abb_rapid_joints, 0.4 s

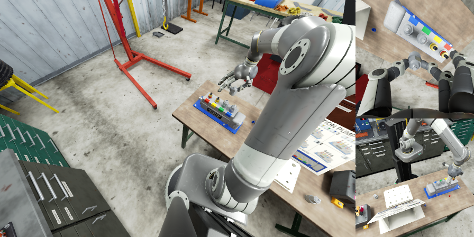R joints -1 26 2 93 -21 73 -116, 628 26 259, 0 0 -100, -16 99 0, 24, tips 0 -25 175, 30 95 176, 0 22 177, -30 95 176. Torso joints 818. Base. Camera 2 179 820, 46 17 -87, 35 -94 0
MoveAbsJ [-1.2,25.5,1.9,92.6,-21.2,72.8,-116.3], vmax, fine, tool0;
g_MoveTo 23.9;
Set_thumb [0.0,-25.1,174.8];
Set_index [30.3,94.5,176.1];
Set_middle [0.0,22.1,176.9];
Set_ring [-30.3,95.0,176.1];
Set_torso [818.1];
Set_base [0.0,0.0,0.0];

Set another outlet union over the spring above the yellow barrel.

MoveAbsJ [1.4,24.1,8.4,94.0,-24.3,73.1,-141.9], vmax, fine, tool0;
g_MoveTo 9.3;
Set_thumb [0.0,0.7,164.0];
Set_middle [0.0,-17.1,156.9];
Set_ring [-30.3,95.1,176.0];
